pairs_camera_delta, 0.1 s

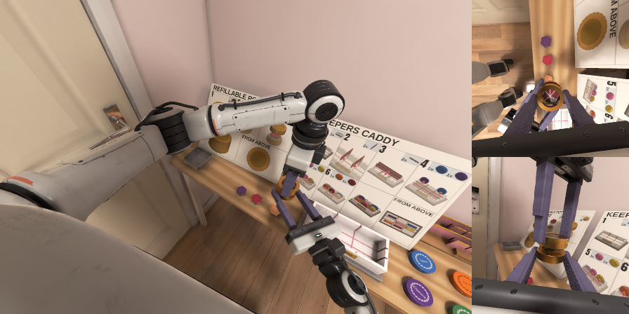R 152 105 538, -33 -68 65, 94 -24 23, 59. L 154 77 499, 0 68 73, 48 -64 60, 59. Base. Camera 591, 0 -69 -73

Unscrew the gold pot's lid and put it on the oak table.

R: position x=+0 y=+0 z=+0 rotation rx=+0.0 ry=+0.0 rz=-0.1 grip=-13 | L: position x=-3 y=-4 z=-1 grip=-12 | base forward=+0 left=+0 turn_left=+0.0
